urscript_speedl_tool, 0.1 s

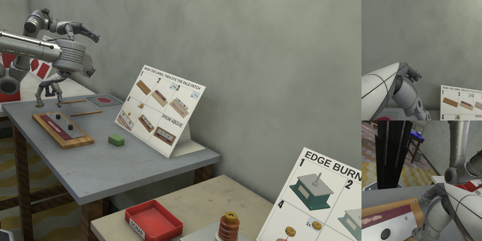R -548 488 1432, 5 99 -11, -99 7 14, 66, tips 12 9 134, 25 92 136, 7 92 135, -11 44 72. L -421 211 1568, 72 55 -42, -63 26 -73, 104, tips 9 10 133, 25 -112 135, 7 -113 135, -11 -113 131. Camera 558, 3 34 94, 100 -9 0

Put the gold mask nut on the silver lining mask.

speedl(in_tool([-0.081, 0.112, 0.003, -0.11, -0.07, 0.72]), a=5) # right
rq_move(116) # right
set_thumb([0.001, 0.013, 0.000]) # right
set_index([0.000, -0.016, 0.000]) # right
set_middle([0.000, -0.016, 0.000]) # right
set_ring([0.000, 0.000, 0.000]) # right
speedl(in_tool([0.000, 0.000, 0.000, 0.00, 0.00, 0.00]), a=5) # left
rq_move(0) # left
set_thumb([0.000, 0.000, 0.000]) # left
set_index([0.000, 0.000, 0.000]) # left
set_middle([0.000, 0.000, 0.000]) # left
set_ring([0.000, 0.000, 0.000]) # left
